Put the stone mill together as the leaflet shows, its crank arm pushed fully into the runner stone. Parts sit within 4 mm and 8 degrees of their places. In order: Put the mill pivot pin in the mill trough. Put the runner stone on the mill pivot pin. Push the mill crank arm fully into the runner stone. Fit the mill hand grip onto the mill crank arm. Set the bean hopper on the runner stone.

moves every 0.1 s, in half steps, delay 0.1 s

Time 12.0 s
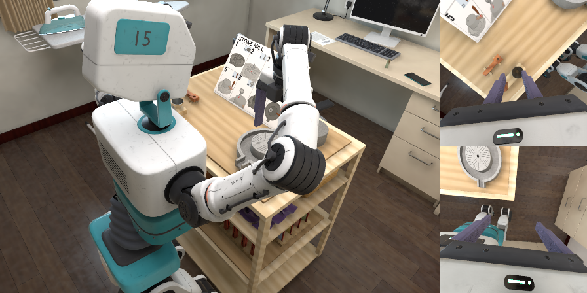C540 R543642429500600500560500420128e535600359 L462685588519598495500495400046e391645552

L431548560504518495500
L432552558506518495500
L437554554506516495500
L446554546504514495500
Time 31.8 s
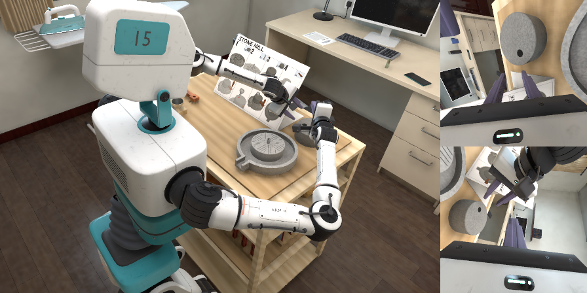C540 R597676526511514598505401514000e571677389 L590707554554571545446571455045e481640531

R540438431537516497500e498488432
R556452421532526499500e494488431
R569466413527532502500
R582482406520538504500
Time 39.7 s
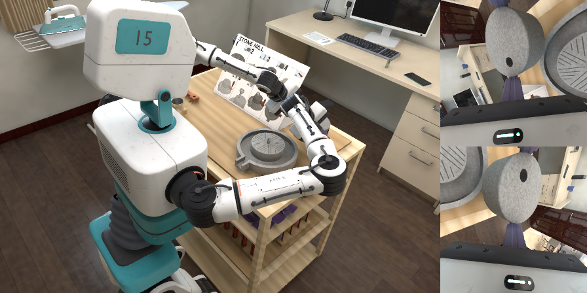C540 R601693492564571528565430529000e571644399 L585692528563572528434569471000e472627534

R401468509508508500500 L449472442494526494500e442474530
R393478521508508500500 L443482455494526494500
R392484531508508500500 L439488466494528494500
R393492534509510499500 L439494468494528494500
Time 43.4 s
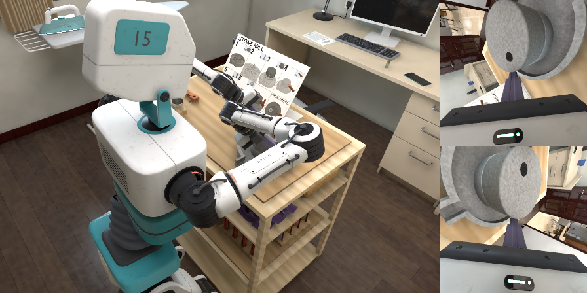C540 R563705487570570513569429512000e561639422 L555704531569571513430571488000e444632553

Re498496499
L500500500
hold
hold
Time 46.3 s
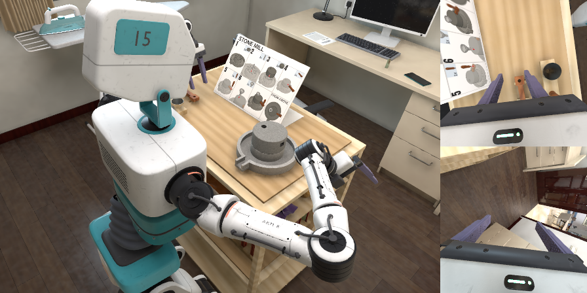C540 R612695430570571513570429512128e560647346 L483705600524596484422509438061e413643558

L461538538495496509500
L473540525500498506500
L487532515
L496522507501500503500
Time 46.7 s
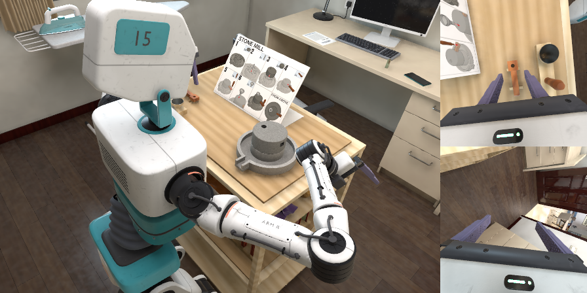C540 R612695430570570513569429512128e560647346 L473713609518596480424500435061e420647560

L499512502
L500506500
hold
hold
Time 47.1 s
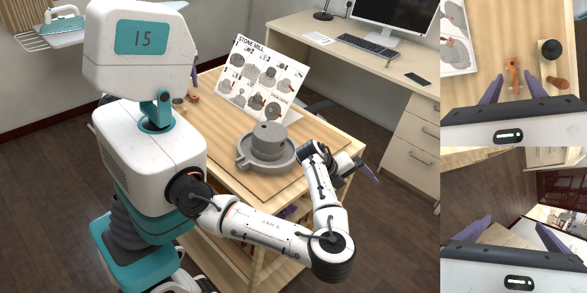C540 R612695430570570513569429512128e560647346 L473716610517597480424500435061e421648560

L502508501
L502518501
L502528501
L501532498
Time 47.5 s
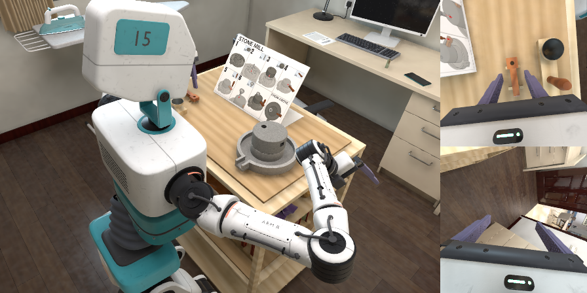C540 R612695430570570513569429512128e560647346 L473718610517597480424500435061e421649560

L501526498
L500518500e502500501
L500510500
hold
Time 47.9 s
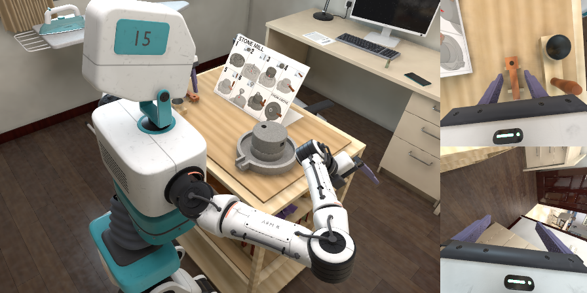C540 R612695430570570513569429512128e560647346 L473724609516597480424500435061e421651560

hold
L500500500500500500460
L500500500500500500460
L498500499500500500460
hold
L500500500500500500460
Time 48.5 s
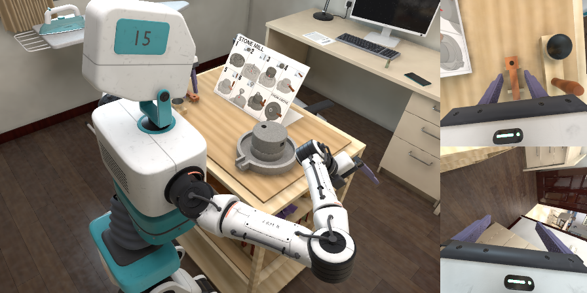C540 R612695430570570513569429512128e560647346 L473724609517597480424500435040e420651560

L502500501500500500471
hold
L500500500
L500498500
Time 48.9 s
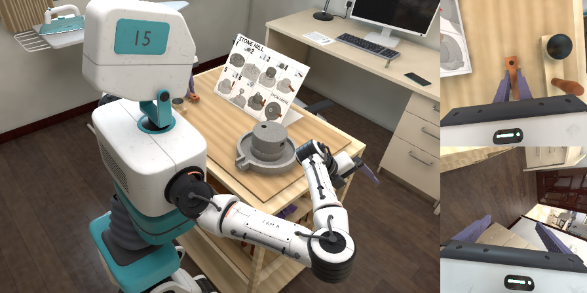C540 R612695430570570513569429512128e560647346 L473724609517597480424500435019e421651560

L500488500
L501474496
L510458482
L520448462
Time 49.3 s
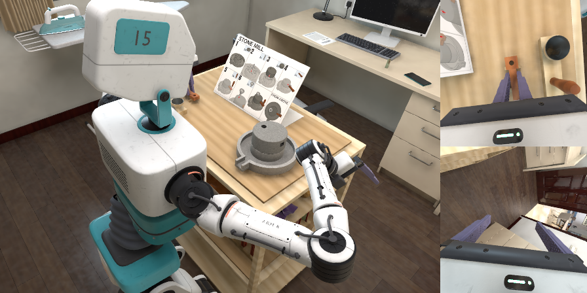C540 R612695430570570513569429512128e560647346 L473722609517597480424500435019e420650560

L531446441
L543450423e471472491
L548456412498502499500e480474492
L549462409e487480494
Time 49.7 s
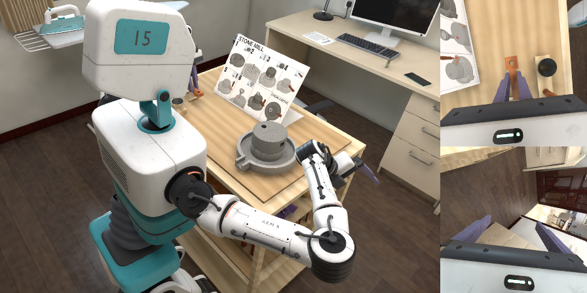C540 R612695430570570513569429512128e560647346 L480710597517597481424500435019e413644559

L549466409e494482494
L552468407
L552472407
L552474407
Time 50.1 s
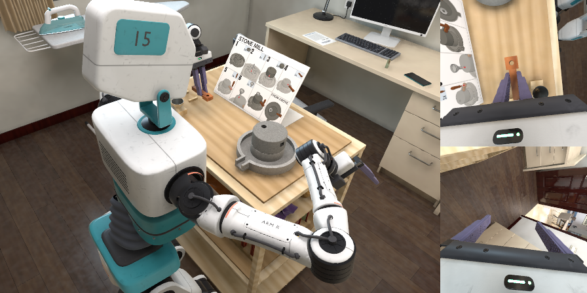C540 R612695430570570513569429512128e560647346 L492702574517597481423500436019e412639557

L552476407e526474496
L554476408e533468494
L556476408e540470493
L558478409e546474493
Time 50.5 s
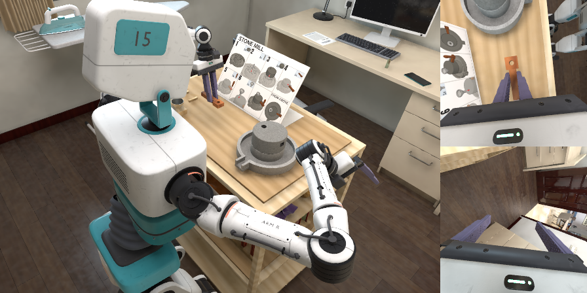C540 R612695430570570513569429512128e560647346 L502697556516597481423500436019e417634556

L560480410e554470489
L560482410e559470485
L563482413e565470480
L565484413e570472478
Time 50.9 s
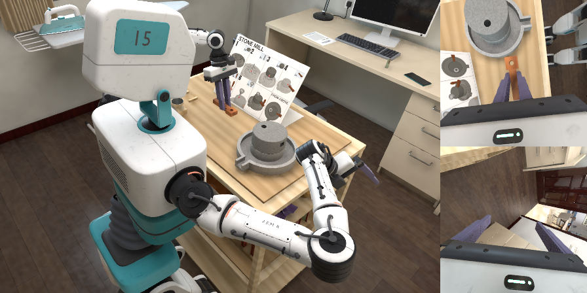C540 R612695430570570513569429512128e560647346 L517692533516597480423500436019e433626552

L568486414e573476473
L570490417e577480467
L573492420e579484462
L575494421e581488456
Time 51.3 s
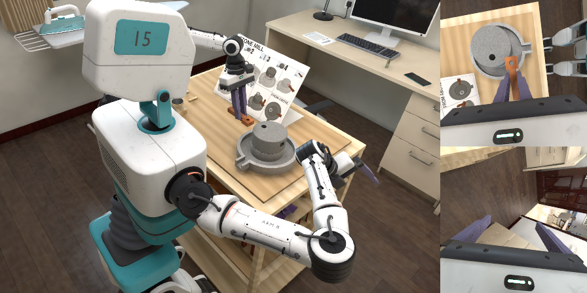C540 R612695430570570513569429512128e560647346 L532689514516597480423500436019e451621544

L576498423e582494452
L579500426e581500448
L581500427e581506441
L581500427e579510435
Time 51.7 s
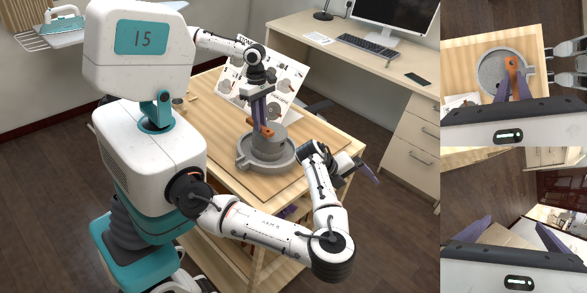C540 R612695430570570513569429512128e560647346 L549689496516597480423499436019e470621532

L580500431e577516428
L579500435e572522424
L573502447e562528427
L562510463e553532437
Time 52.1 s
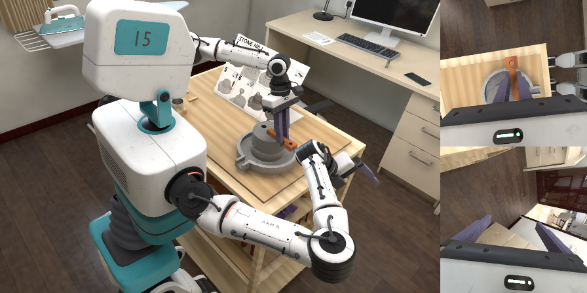C540 R612695429570570513569429512128e560647346 L564689482516597480423499436019e482624519

L549526484501500498500e537534455
L539542502
L529554515
L521556521
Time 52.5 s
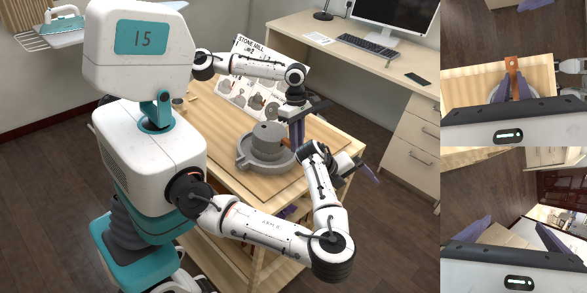C540 R612695429570570513569429512128e560647346 L576694477516597480423499436019e492632507

L512540523
L505522516
L501508511
L498502506
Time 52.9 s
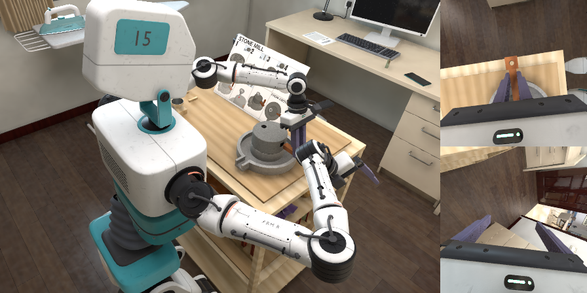C540 R612695430570570513569429512128e560647346 L579703481516597480423500436019e494639508

hold
L499498502
hold
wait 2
L494500500500502500500
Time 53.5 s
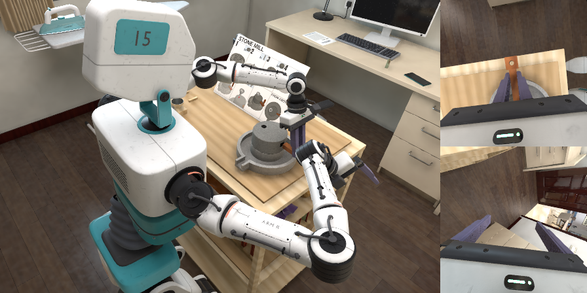C540 R612695430570570513569429512128e560647346 L579704482517597480423500436019e493639509

L489500501
L487500507500502500500
L486500512
L484500518
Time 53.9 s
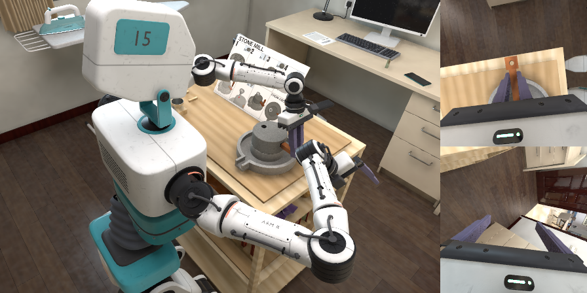C540 R612695429570570513569429512128e560647346 L576704483516597480422500437019e491637513

L483500520e485488522
L483500520e485488521
L483500520e485490521
L483500520
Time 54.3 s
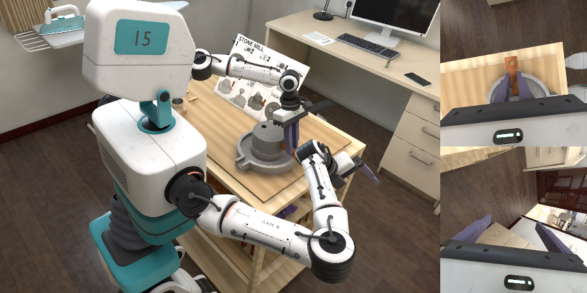C540 R612695430570570513569429512128e560647346 L573704487517597480422500437019e489635517

L484500518
L490500513
L495500509
hold
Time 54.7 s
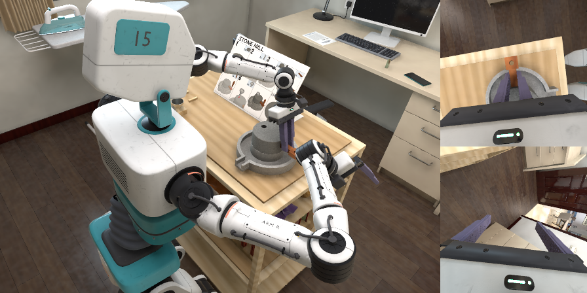C540 R612695430570570513569429512128e560647346 L570704491516597480422500437019e486634521

L501500503
hold
hold
R500500500
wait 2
L501500503500500500540
L501500503500500500540
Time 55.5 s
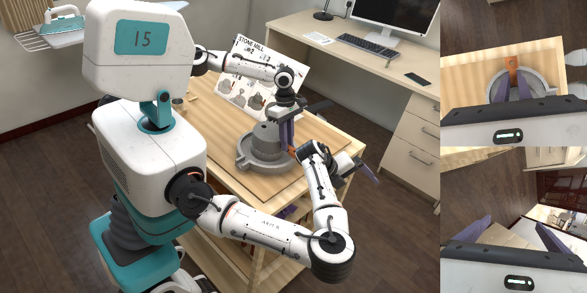C540 R612695429570570513569429512128e560647346 L570704491516597480422500437019e486634521

L501500503500500500540
L501500503500500500540
L501500503500500500540
L500500500500500500525
hold
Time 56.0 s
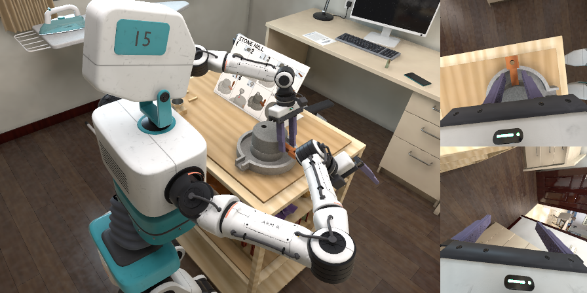C540 R612695430570570513569429512128e560647346 L570704492516597480422499437057e486634521

hold
L500494500
L498482499
L496468501
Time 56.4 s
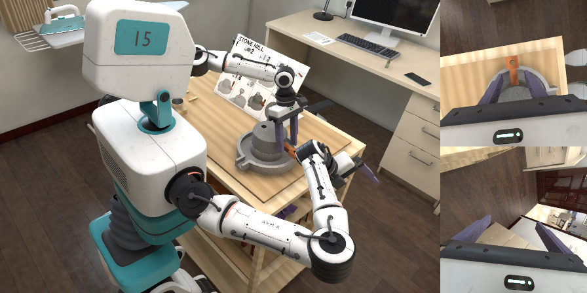C540 R612695429570570513569429512128e560647346 L570703492516597480422499437060e486634521

L492456506
L483454514e481472509
L474460523500498500500e471468518
L457470537
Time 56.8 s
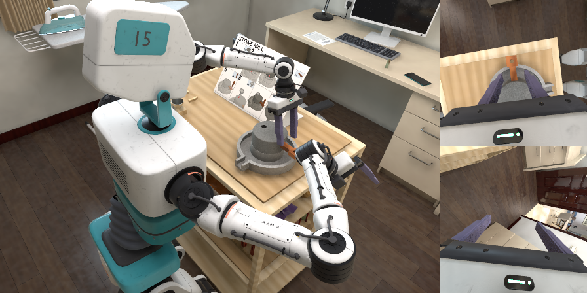C540 R612695429570570513569429512128e560647346 L567694494516597480423500437060e482628523

L440476551500496500500
L429482562500492500500e425474560
L421488565499492502500e420478557
L418494567499492502500e418486554
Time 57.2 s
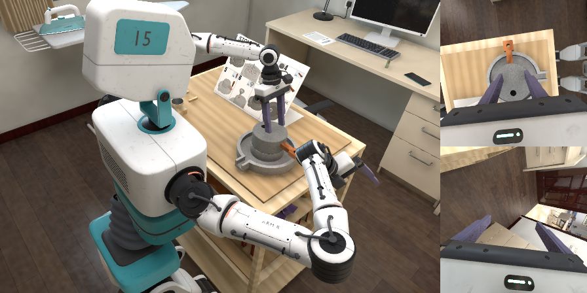C540 R612695430570570513569429512128e560647346 L554689506518596481426501433060e466622536

L420498567499490502500e416494549
L420500567499490502500e415498543
L420502569499492502500e417504539
L420502569501492503500e416508535
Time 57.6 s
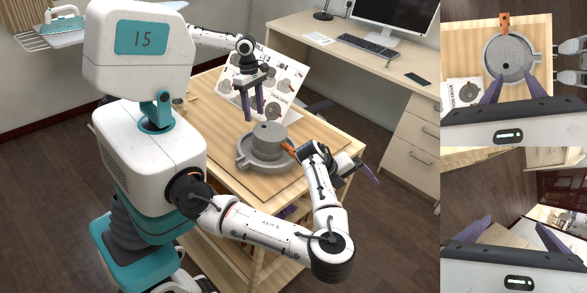C540 R612695429570571513570429512128e560647346 L538688519519596482430500428060e451622545

L418502567501490503500e416512528
L418502567499490502500e415516524
L420500567499492502500e417518518
L420502567499492502500e420522515
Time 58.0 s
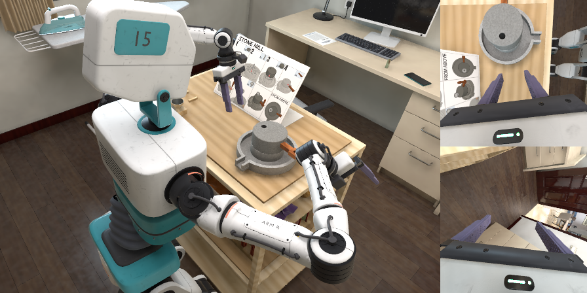C540 R612695429570570513570429512128e560647346 L518689536521596483436500423060e427625553

L420502567501490503500e421528511
L420502569501490503500e425530506
L420502569499492502500e429530501
L420502567500492500500e434532498
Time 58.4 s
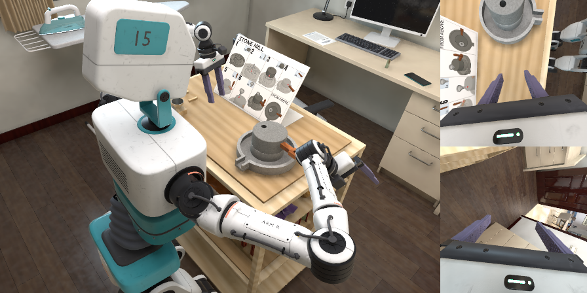C540 R612695429570570513570429512128e560647346 L503689550521596485441500419060e414631555

L420502567502490501500e438536497
L420502567501490503500e445536495
L420502569501490503500e452536493
L420504569501490503500e457532491
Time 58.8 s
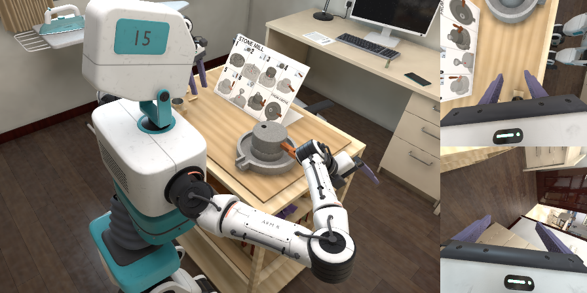C540 R612695429570570513569429512128e560647346 L485689565523596486447500415060e399639554

L420502569502490501500
L420504567500492500500
L420510567499492502500
L425516565501492503500
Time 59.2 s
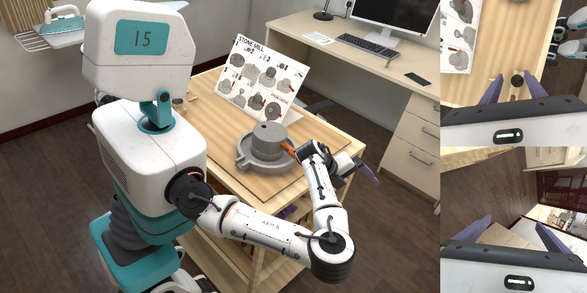C540 R612695429570570513569429512128e560647346 L465690583524596487454500411060e388649552

L434518559501494503500
L447524549501496503500
L462532534
L474532523502498501500
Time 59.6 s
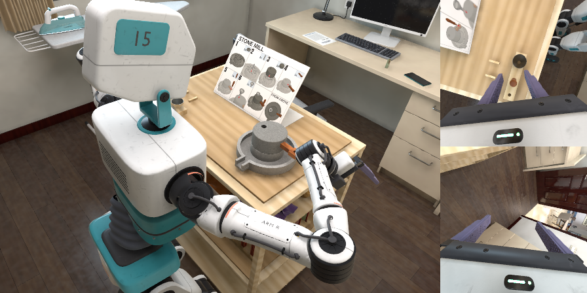C540 R612695429570570513569429512128e560647346 L453694593524596488457499410060e386652551

L486526512
L496516505
L500508500
hold
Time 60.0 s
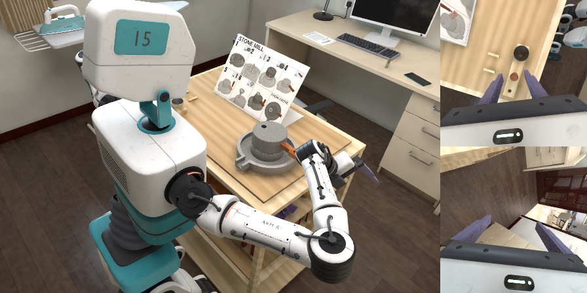C540 R612695429570570513569429512128e560647346 L449700597524596489458500409060e384654550

hold
L502500501
hold
L500500500
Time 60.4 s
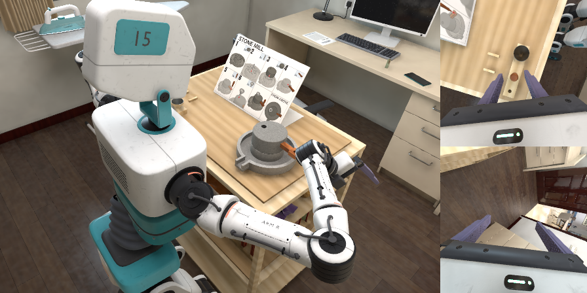C540 R612695429570570513569429512128e560647346 L449701597524597489458500409060e384655550

L499504502
L499510502
L499522502
L498538499
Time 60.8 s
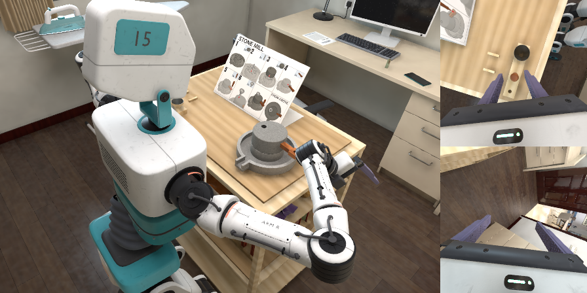C540 R612695429570570513569429512128e560647346 L449703597524597489458500409060e384655550

L500544500
L500542500
L500534500
L500522500
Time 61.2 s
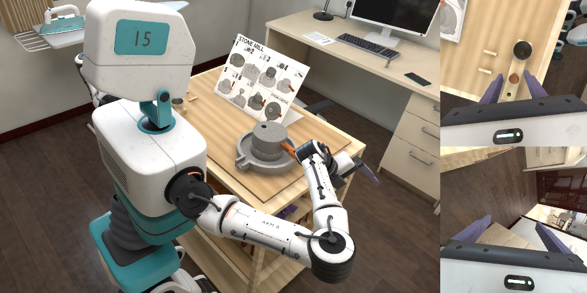C540 R612695429570570513569429512128e560647346 L449711597524597489458500409060e383657550

L500512500
L500506500
hold
hold
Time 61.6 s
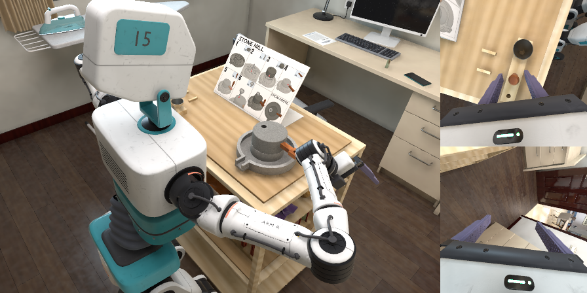C540 R612695429570570513569429512128e560647346 L449714597524597489458500409060e382658549

L500500500499500502460
L500500500500500500460
L500500500500500500460
L500500500500500500460
L500500500500500500473
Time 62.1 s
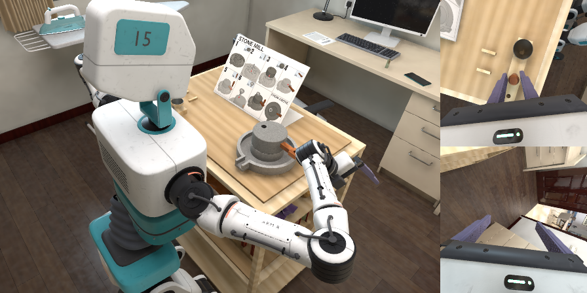C540 R612695429570570513569429512128e560647346 L449714597523597489458500409027e383658549

hold
L500498500
L500488500
L502474501
L506460495
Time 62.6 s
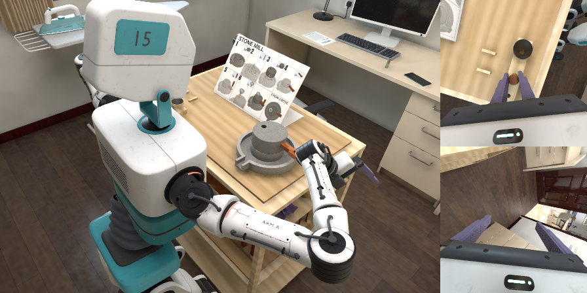C540 R612695429570570513569429512128e560647346 L449712597523597489458500409026e383657550

L512448489
L524446478
L537450468
L554452456
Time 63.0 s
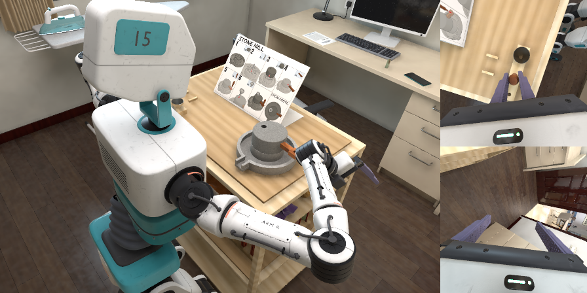C540 R612695429570570513569429512128e560647346 L452703594523597489458500409026e384655550

L565454445
L572458437500498500500
L575464435
L577466436498498499500
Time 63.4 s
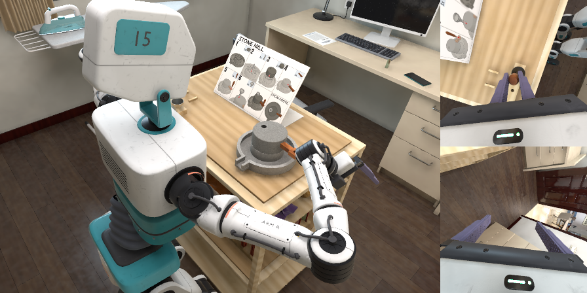C540 R612695429570570513569429512128e560647346 L465692583523597490459500409026e389650552

L577468436e541460511
L577470434499498497500e542456507
L578470432499498497500e544456505
L578474432498498499500e553460506
